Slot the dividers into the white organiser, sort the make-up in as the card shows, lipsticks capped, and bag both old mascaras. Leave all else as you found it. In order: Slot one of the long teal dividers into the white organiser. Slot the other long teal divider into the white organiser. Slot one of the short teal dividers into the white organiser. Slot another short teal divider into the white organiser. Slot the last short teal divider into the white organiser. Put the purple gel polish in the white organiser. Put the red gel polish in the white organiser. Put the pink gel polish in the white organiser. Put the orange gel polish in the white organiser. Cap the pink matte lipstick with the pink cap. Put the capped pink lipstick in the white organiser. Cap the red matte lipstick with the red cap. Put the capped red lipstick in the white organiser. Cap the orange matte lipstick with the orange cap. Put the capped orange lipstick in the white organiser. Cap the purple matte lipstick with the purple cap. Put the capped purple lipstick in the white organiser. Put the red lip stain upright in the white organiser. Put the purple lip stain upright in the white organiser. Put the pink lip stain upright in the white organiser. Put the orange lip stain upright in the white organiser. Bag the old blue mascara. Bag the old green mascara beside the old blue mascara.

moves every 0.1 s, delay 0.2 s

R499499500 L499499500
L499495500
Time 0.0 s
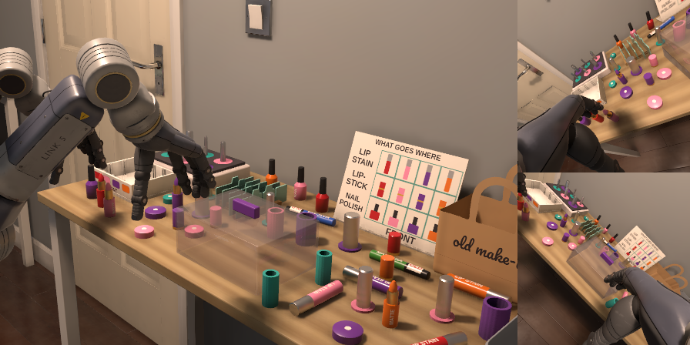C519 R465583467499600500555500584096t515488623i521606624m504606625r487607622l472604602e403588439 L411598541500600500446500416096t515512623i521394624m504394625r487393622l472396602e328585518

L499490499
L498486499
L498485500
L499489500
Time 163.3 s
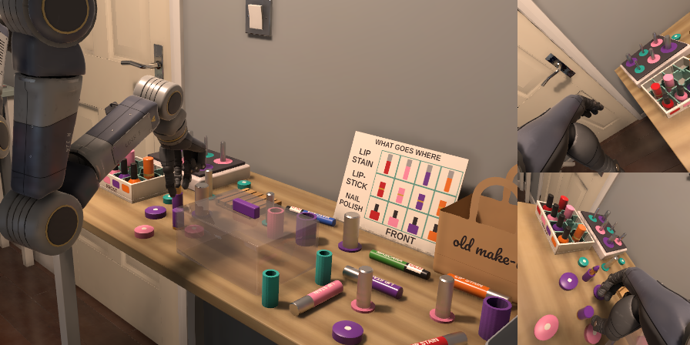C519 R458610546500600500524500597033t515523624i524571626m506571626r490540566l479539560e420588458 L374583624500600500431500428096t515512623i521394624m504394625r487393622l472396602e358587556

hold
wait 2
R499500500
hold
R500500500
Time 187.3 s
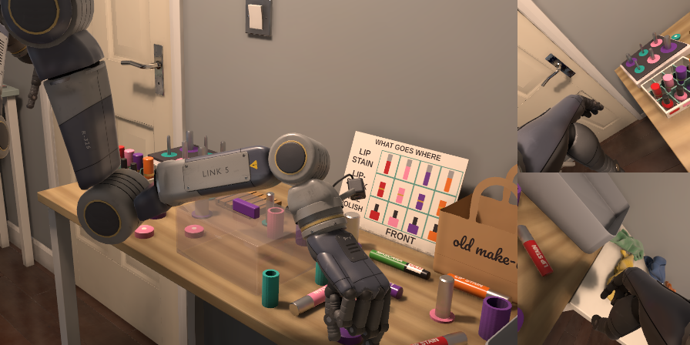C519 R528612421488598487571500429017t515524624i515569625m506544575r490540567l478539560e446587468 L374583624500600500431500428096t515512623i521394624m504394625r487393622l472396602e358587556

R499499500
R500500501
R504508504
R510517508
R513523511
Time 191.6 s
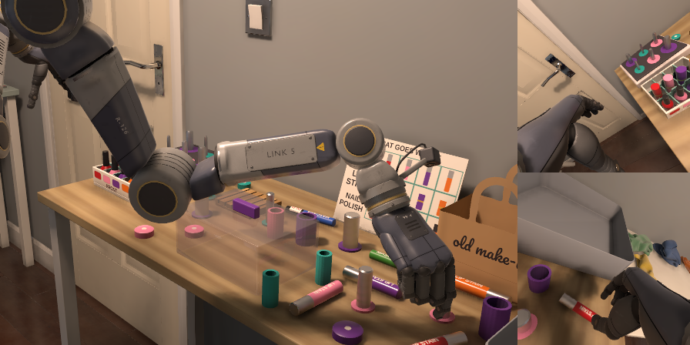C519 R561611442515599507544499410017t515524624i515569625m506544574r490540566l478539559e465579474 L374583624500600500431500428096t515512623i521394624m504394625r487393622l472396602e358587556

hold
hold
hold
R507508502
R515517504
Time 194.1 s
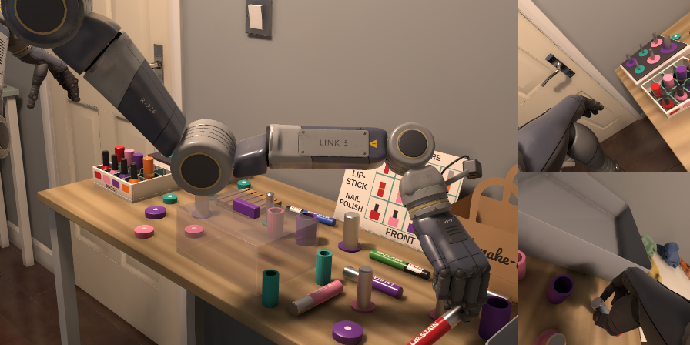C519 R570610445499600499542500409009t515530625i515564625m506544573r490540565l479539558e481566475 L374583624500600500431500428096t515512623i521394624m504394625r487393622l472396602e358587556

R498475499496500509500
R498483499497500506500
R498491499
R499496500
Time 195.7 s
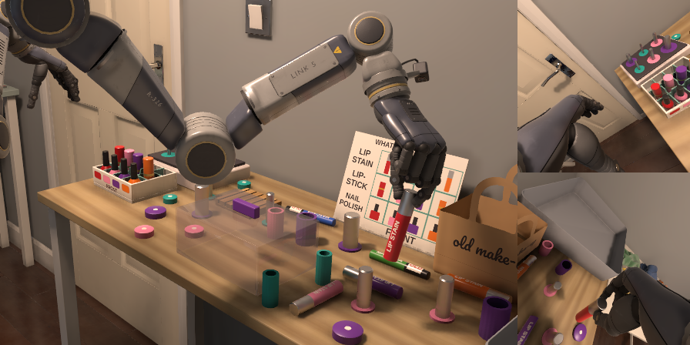C519 R550577468488599492566502425007t515532624i516563625m507544566r490540559l479540554e475570484 L374583624500600500431500428096t515512623i521394624m504394625r487393622l472396602e358587556

R464491542502486501500
R464493542502485501500m500501498r499501498l500501498
R464495542503485500500
R464495543503485500500e478507515
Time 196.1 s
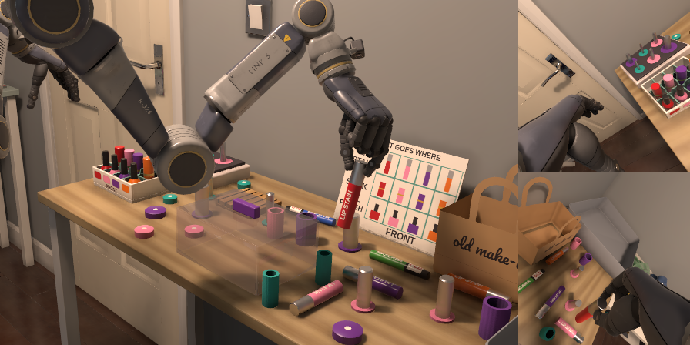C519 R532573489490599493582505443007t515532624i516563626m507544563r490541557l478541551e466575488 L374583624500600500431500428096t515512623i521394624m504394625r487393622l472396602e358587556

R464496543503486500500t501509498r500502499e474505524
R463497542503486501500e470503527
R463498542502486501500e470502524
R464498542502485500500e471502519
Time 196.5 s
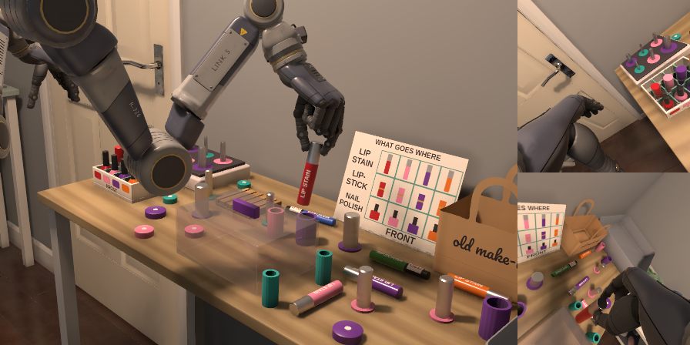C519 R518572505491599495592506461007t515532624i516563626m507545563r490543556l478541551e454578497 L374583624500600500431500428096t515512623i521394624m504394625r487393622l472396602e358587556

R465499541503485500500e472502515
R465499541503486500500e474501511
R464499542502486500500e477500508
R464499542502485500500e476499509
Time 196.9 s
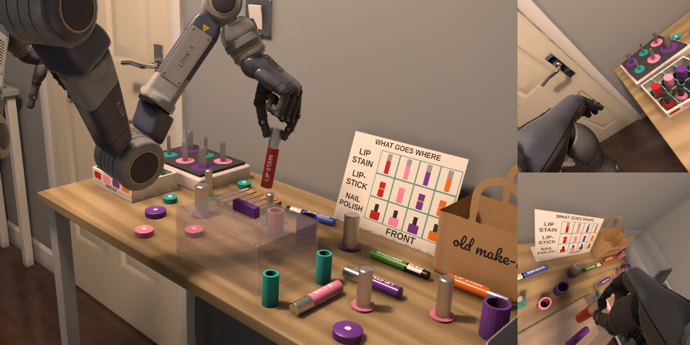C519 R503571524493600497598507482007t515532624i516563626m507545563r490543556l478541551e442579503 L374583624500600500431500428096t515512623i521394624m504394625r487393622l472396602e358587556

R464500541503485500500e471497512
R464500541503486500500e467495514
R465499542503486500500e466493513
R465499542503485500500e470492510
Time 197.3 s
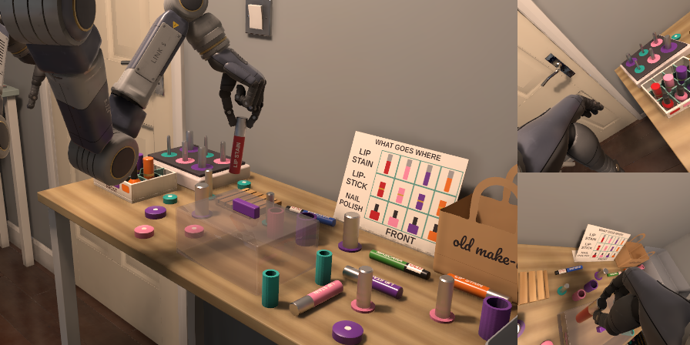C519 R487571543494600498600506504007t515532624i516563626m507545563r490543556l478541551e429578507 L374583624500600500430500428096t515512623i521394624m504394625r487393622l472396602e358587556

R464500541503485500500e479495505
R464501540503485500500e486497503
R465501541503485500500
R465501541503485500500
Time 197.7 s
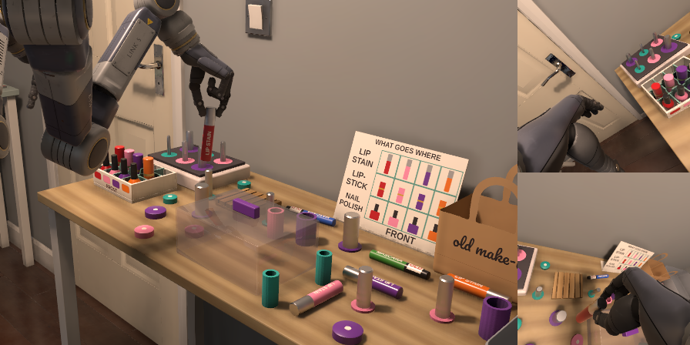C519 R471571562494600501596506527007t515532624i516563626m507545563r490543556l478541551e419575510 L374583624500600500431500428096t515512623i521394624m504394625r487393622l472396602e358587556

R465501541503486500500
R465502541503486500500
R465503540503486500500
R465503540503485500500
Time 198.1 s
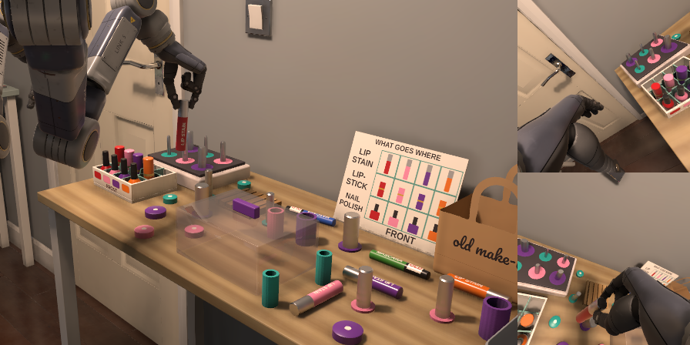C519 R453573583494600503586504550007t515532624i516563626m507545563r490543556l478541551e415573513 L374583624500600500431500428096t515512623i521394624m504394625r487393622l472396602e358587556

R465504541503485499500
R466505541503486499500e491489509
R466508540503486500500
R466510540504486500500
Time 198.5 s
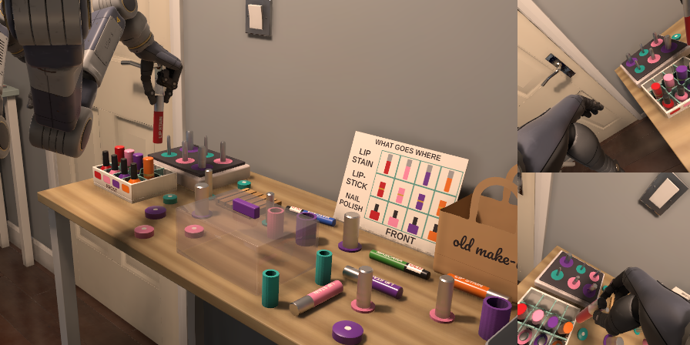C519 R440575600494600505575501566007t515532624i516563626m507545563r490543556l478541551e411568517 L374583624500600500431500428096t515512623i521394624m504394625r487393622l472396602e358587556

R468514538504486500500
R471517534503487500500
R481519523502492500500
R490517512502496500500
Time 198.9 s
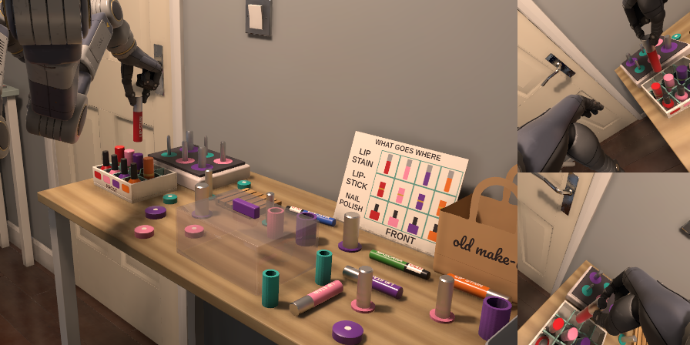C519 R425581617493600507559499581007t515532624i516563626m507545563r490543556l478541551e410564521 L374583624500600500431500428096t515512623i521394624m504394625r487393622l472396602e358587556

R497510503
R500503499
hold
hold
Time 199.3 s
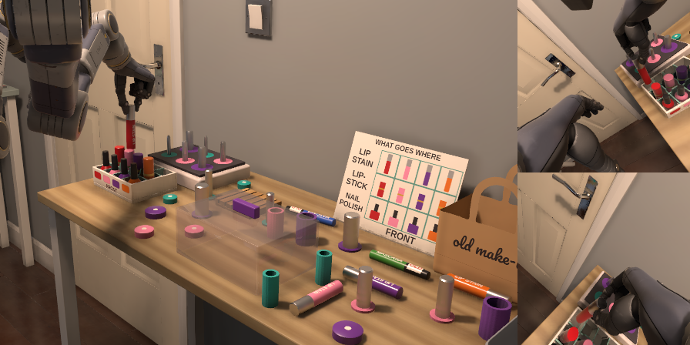C519 R422586620493599508556498583007t515532624i516563626m507545563r490543556l478541551e410564521 L374583624500600500431500428096t515512623i521394624m504394625r487393622l472396602e358587556

hold
hold
R501499498
R502499497
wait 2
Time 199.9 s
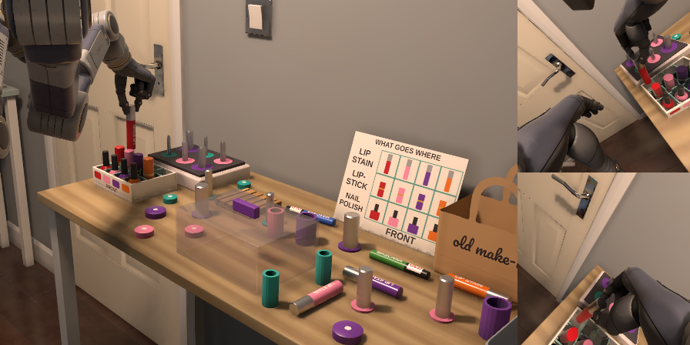C519 R422586620493599508556498583007t515532624i516563626m507545563r490543556l478541551e410564520 L374583624500600500431500428096t515512623i521394624m504394625r487393622l472396602e358587556

hold
R500510499
R501521500
R501529500
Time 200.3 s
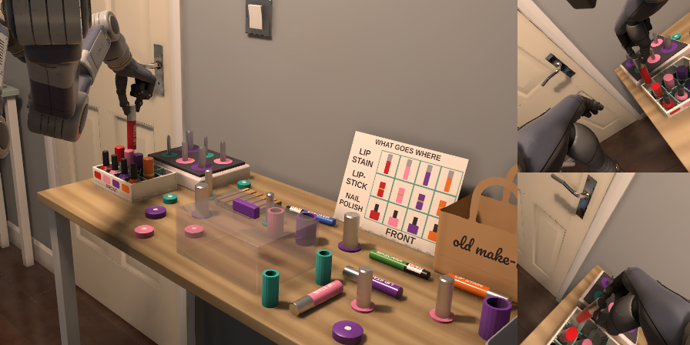C519 R423590620493599508556498583007t515532624i516563626m507545563r490543556l478541551e410565520 L374583624500600500431500428096t515512623i521394624m504394625r487393622l472396602e358587556

R500531499
R500527498
R500519498t501507499i500493498
R500509499t500502499i500498499
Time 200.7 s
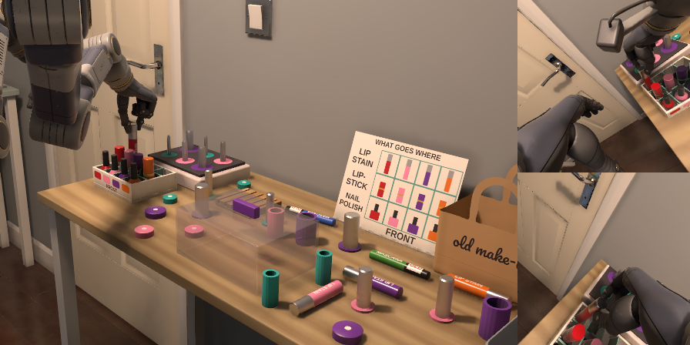C519 R423601620492599508556498582007t515532624i516563626m507545563r490543556l478541551e412568517 L374583624500600500431500428096t515512623i521394624m504394625r487393622l472396602e358587556

R500503499t500499500i500501500
Rt500498500i500502500
Rt500497500i500503500
Rt500496500i500504500
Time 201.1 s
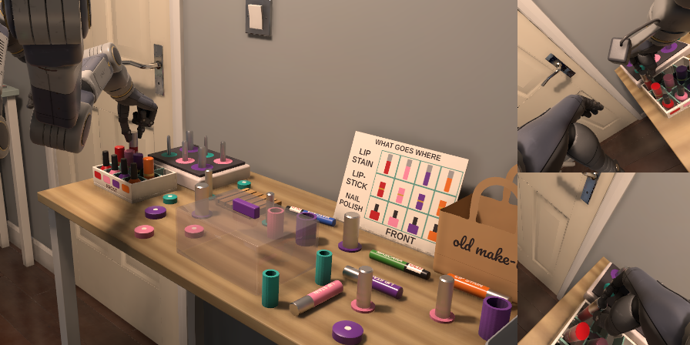C519 R423604620493599508556498583010t515530625i515565626m507545563r490543556l478541551e412568517 L374583624500600500431500428096t515512623i521394624m504394625r487393622l472396602e358587556

Rt500496500m500498503r500498504l500500503
Rm500498507l500499503
Rm500499509r500498507l501498506
R500497498r500500504l500499503
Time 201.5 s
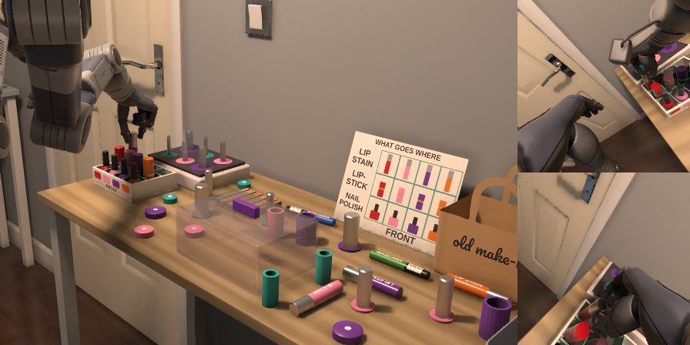C519 R423604620492599508556498582015t515526624i515569626m507543568r490541559l478541553e412568517 L374583624500600500431500428096t515512623i521394624m504394625r487393622l472396602e358587556

R503490494r500500502
R509482489m500500502r500500502l500500502
R520478478m499500502
R529479467500501501500t500499500r500500502e503513485
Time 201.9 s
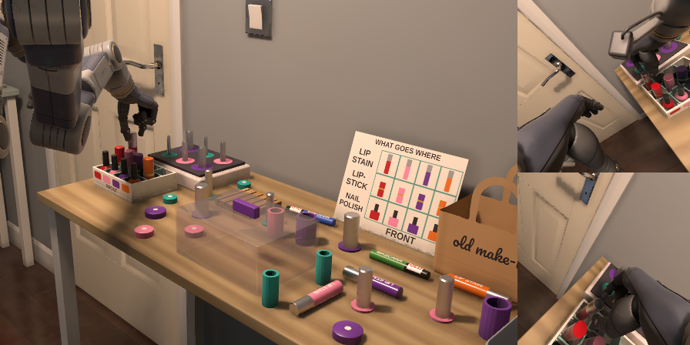C519 R425600618493599508556497582016t515525624i515569626m507543572r490541562l478540556e412569516 L374583624500600500431500428096t515512623i521394624m504394625r487393622l472396602e358587556

R535484461r500500502l501500502
R537489459500501501500
R538492458500501501500
R537493458500501501500r500499501l500499501
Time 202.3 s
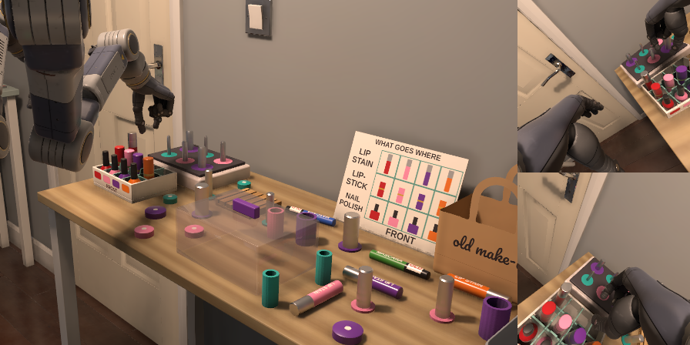C519 R439593603491599509558498582016t515525624i515569626m506543574r490541565l479540559e415576507 L374583624500600500430500428096t515512623i521394624m504394625r487393622l472396602e358587556

R537495458500501501500
R538496458500501501500
R538497458500502501500
R537498459
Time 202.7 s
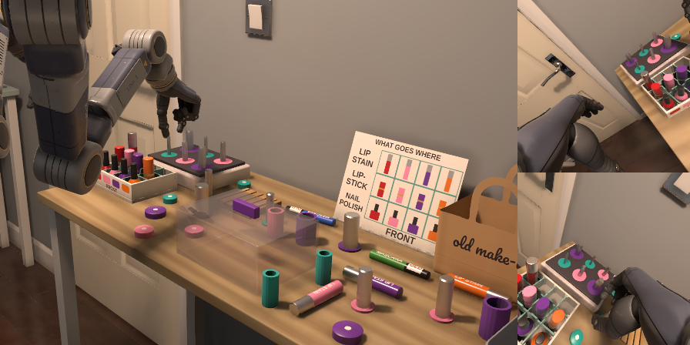C519 R456590585490599510559498581016t515525624i515569626m506543574r490540566l478539560e421582498 L374583624500600500431500428096t515512623i521394624m504394625r487393622l472396602e358587556

R537498458500501501500e506505488
R538498458
R538499459500501500500
R538500458500502501500
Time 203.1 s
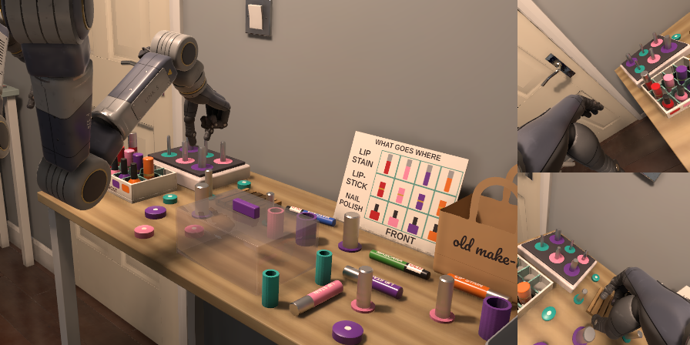C519 R472589567489599510560498580016t515525624i515569626m506543574r490540566l478539560e424585492 L374583624500600500431500428096t515512623i521394624m504394625r487393622l472396602e358587556

R537500458
R537500458500501501500
R537500459
R538500459501502500500
